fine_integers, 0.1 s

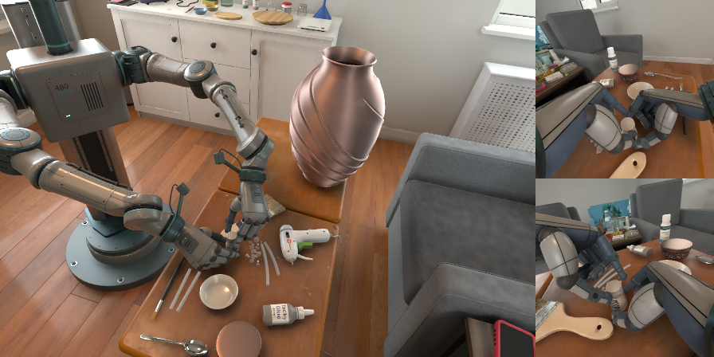R 756 126 17, 3 73 -69, 100 -4 0, 18, tips 15 22 122, 15 73 123, 7 36 86, -8 31 78, -18 32 70. L 758 134 58, -9 -48 -87, -98 18 0, 17, tips 15 -23 122, 15 -73 123, 6 -36 86, -9 -31 78, -18 -32 70. Camera 1169 -124 661, -57 49 -65, 62 78 5
75617,12556,1728,-17781,-17119,-7695,1802,1496,2155,12235,1500,7314,12315,666,3602,8648,-847,3130,7833,-1782,3191,7003,75783,13376,5798,17376,-20832,4581,1669,1480,-2260,12160,1529,-7270,12326,643,-3589,8637,-904,-3122,7817,-1826,-3210,6979

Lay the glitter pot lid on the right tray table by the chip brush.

75564,12773,1728,-17781,-17131,-7699,1832,1489,2115,12236,1492,7308,12314,665,3609,8663,-850,3119,7794,-1741,3207,7042,75654,13529,5698,17394,-20818,4582,1672,1493,-2237,12162,1484,-7234,12275,645,-3577,8609,-909,-3102,7743,-1784,-3227,7001
